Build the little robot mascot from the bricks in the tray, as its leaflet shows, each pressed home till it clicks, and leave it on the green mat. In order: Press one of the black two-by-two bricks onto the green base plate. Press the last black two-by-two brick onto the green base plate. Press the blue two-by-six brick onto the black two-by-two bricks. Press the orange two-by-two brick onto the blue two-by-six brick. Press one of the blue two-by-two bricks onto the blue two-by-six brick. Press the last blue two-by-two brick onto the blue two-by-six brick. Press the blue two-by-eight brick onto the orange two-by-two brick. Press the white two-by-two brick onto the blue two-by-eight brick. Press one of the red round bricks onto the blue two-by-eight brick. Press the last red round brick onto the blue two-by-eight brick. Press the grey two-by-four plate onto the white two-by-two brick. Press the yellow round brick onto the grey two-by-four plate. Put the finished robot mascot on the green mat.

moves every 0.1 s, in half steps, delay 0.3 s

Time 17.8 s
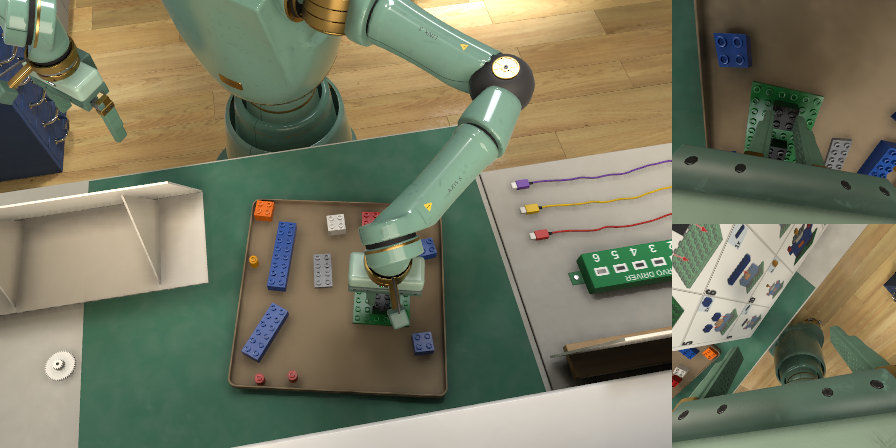C561 R399693405500600500414500552110e351637459 L518738343500600501400500509024e559672400

hold
L500506502
L500500502
hold
L500498500500500500515
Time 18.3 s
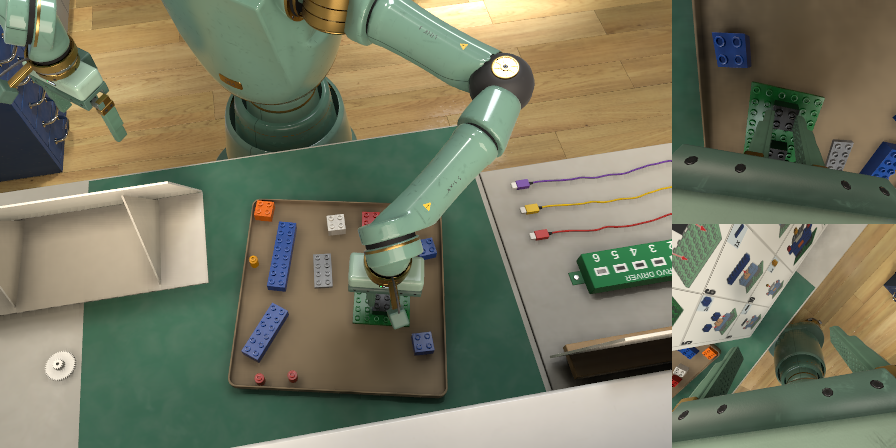C561 R399694406500600499414500552110e351637459 L518739343500600500400500509024e559672401

L500498500500500500505
hold
L500490502
L496482501
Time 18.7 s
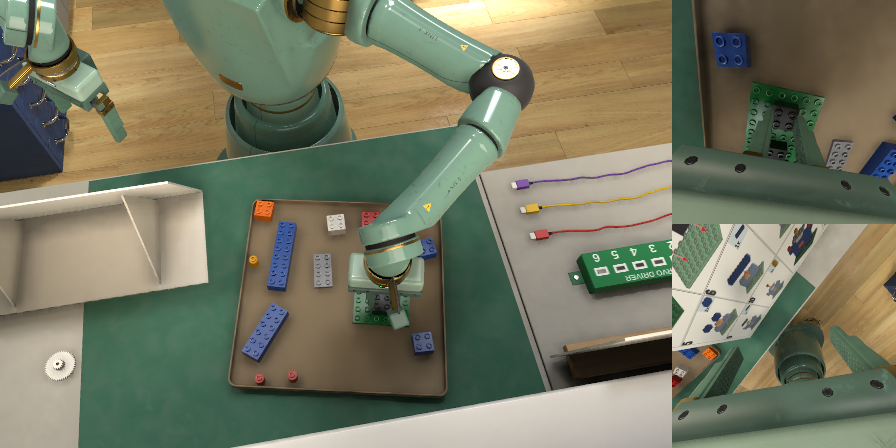C561 R399693405500600500414500552110e351637459 L518739343501600500400501509034e559672400

L475480497500504500500
L449482490500510500500e473478467
L422488485500518500500e451468451
L404492480500526500500
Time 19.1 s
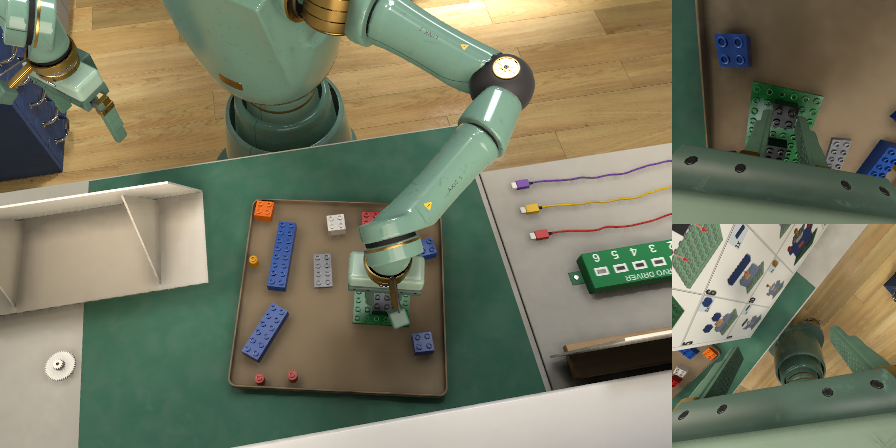C561 R399693405500600500414500552110e351637459 L517736343500600500400500509029e558671399

L396496480500532500500
L394498480498532500500
L396498482498530502500
L398496481498530502500
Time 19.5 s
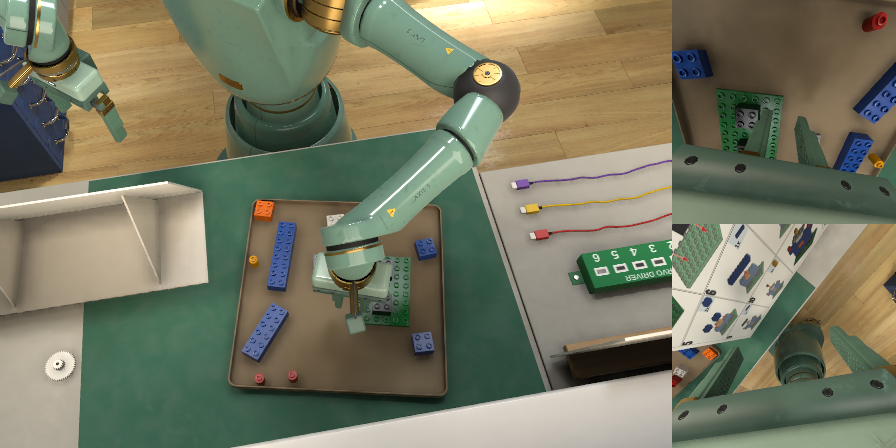C561 R399694405500600500414500552110e351637459 L499734339501600501403501525029e546665388

L411498483500524500500
L426502486500518500500
L454510493498510502500
L477516496498504502500
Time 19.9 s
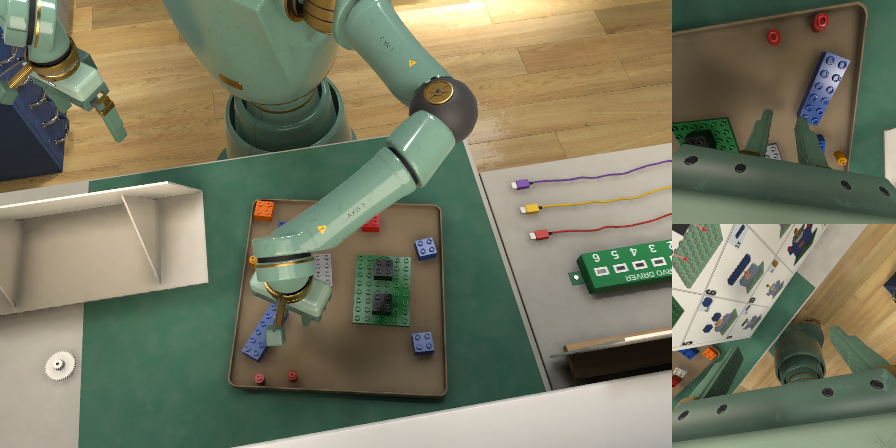C561 R399693405500600500414500552110e351637459 L477734334501600500411500545029e529662378

L494512499
L498504500
hold
hold
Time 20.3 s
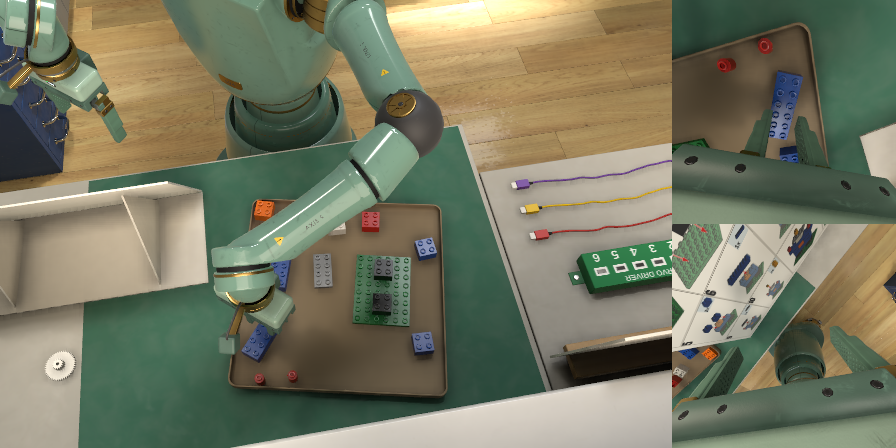C561 R399693405500600500414500552110e351637459 L468736332500600500414500551029e523663376

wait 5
L504506497500498500500
L507514495500496500500
L505518497
L502516500500498500500
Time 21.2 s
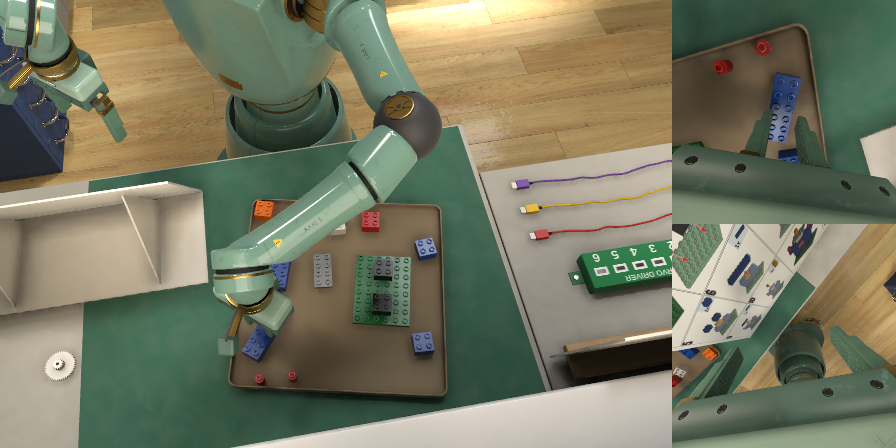C561 R399694405500600500414500552110e351637459 L468737332500600500414500551029e523664376

hold
hold
L500500502498500500470
hold
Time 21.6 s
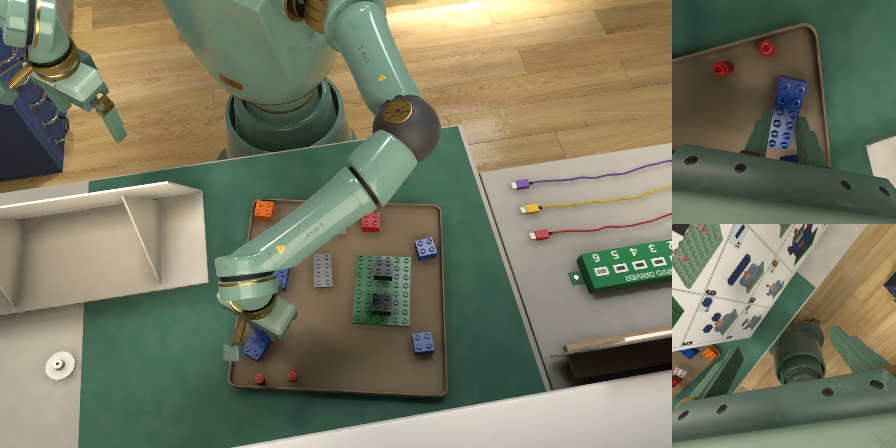C561 R399694405500600500414500552110e351637459 L469740332500600500413500549029e522665376

hold
hold
hold
L500502500500500500500
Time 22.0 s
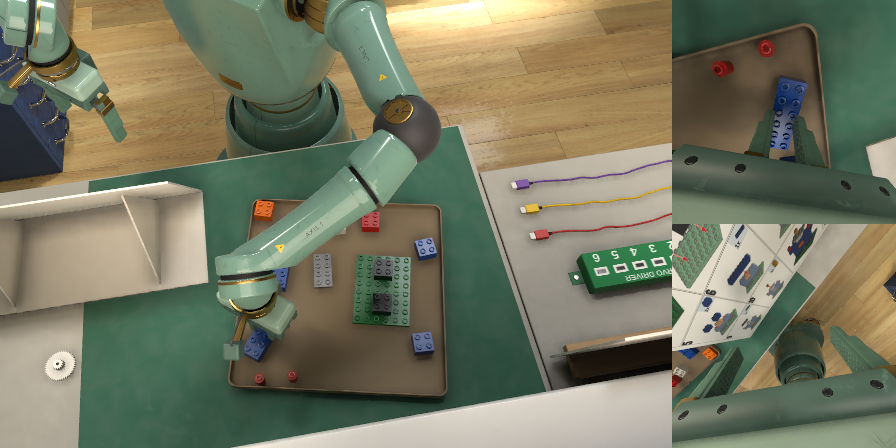C561 R399694405500600500414500552110e351637459 L469740332500600500413500549024e523665376

hold
hold
L502488500
L504472501
L516456507500498500500e518476509
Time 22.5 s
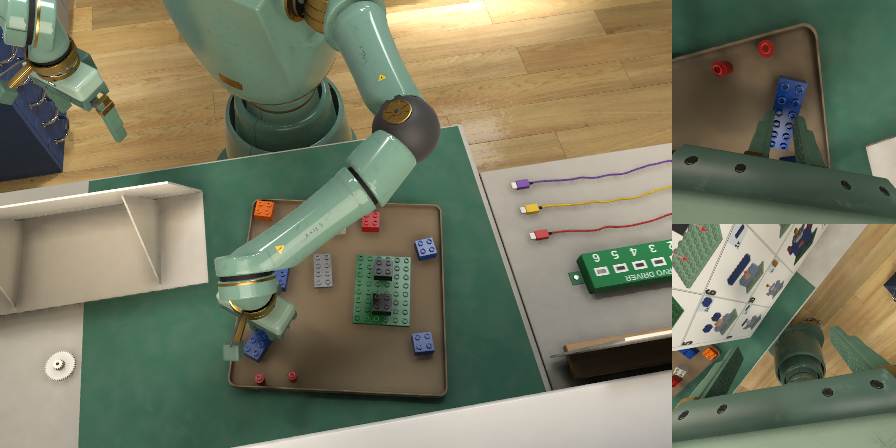C561 R399694405500600500414500552110e351637459 L469740332500600500413500549024e522665376

L532452516500494500500
L558466525502486500500
L582484533502480500500
L593492535502476500500
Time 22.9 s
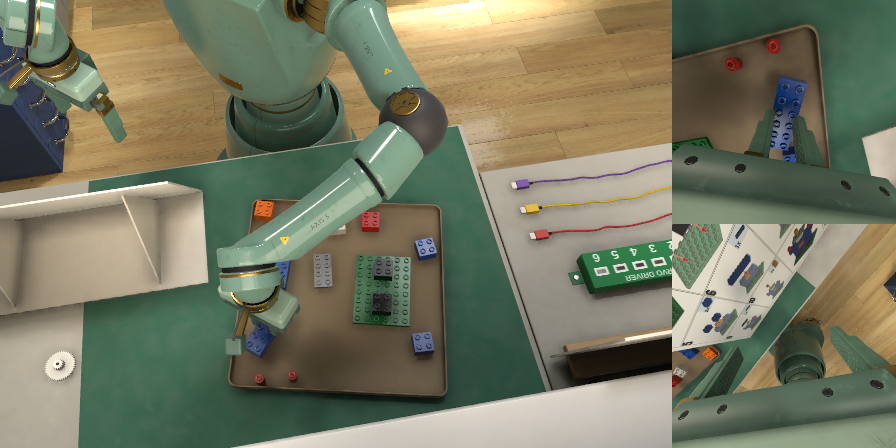C561 R399694405500600500414500552110e351637459 L472732333500600499412500547024e527661378

L593492537502474498500
L593492537502474498500
L593492537502474498500
L591492535502474500500
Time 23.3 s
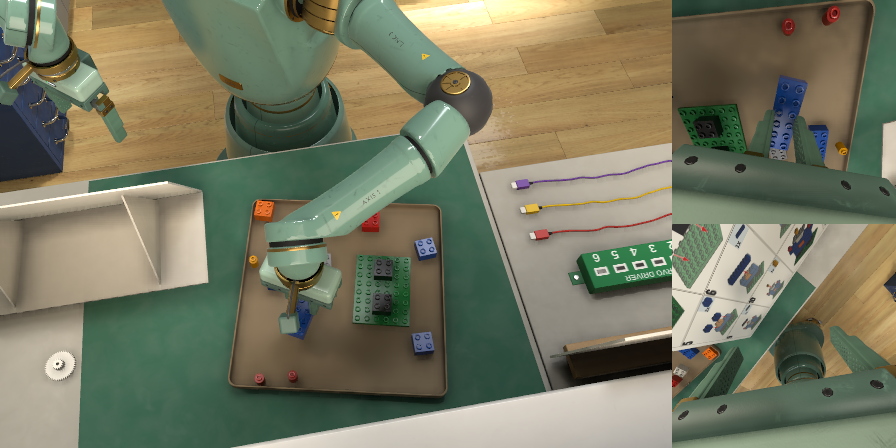C561 R399694405500600500414500552110e351637459 L491730340500600500405500532024e544663387

L586494534502476500500
L575498530502482498500
L560504523502488498500
L535512513
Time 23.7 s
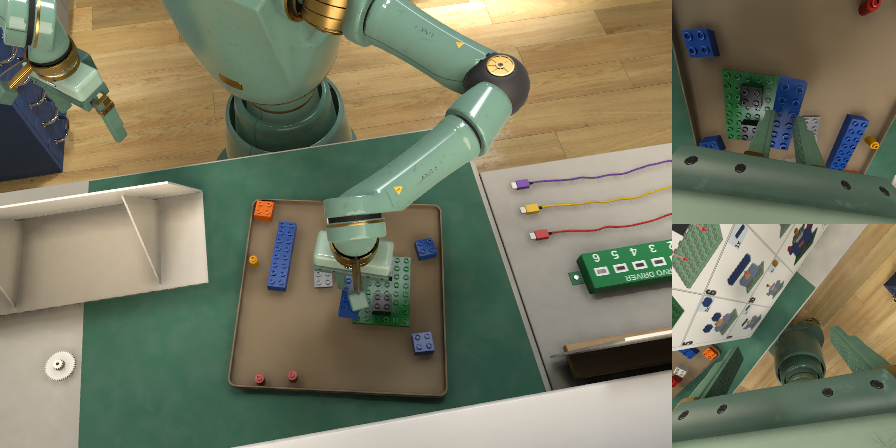C561 R399694405500600500414500552110e351637459 L510728348500600500401500514024e559670400

L516518507
L507514503
hold
hold
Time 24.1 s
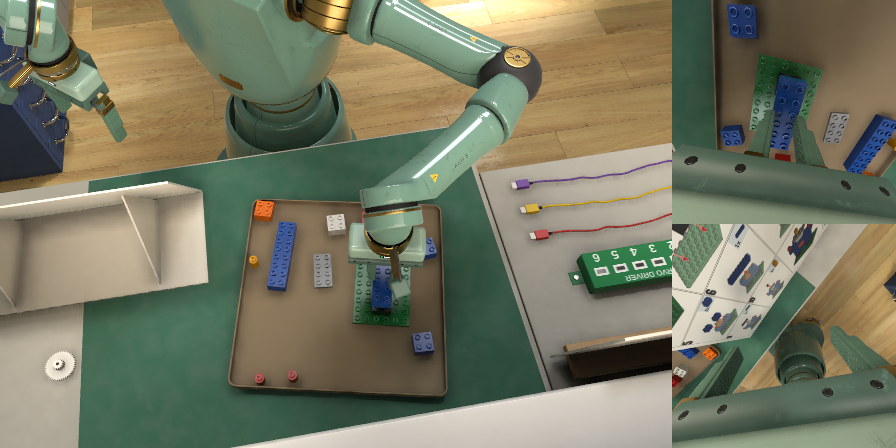C561 R399694405500600500414500552110e351637459 L518731351501600501400501508024e564674406

hold
L498502500
L498504500
L500504500
L500504500
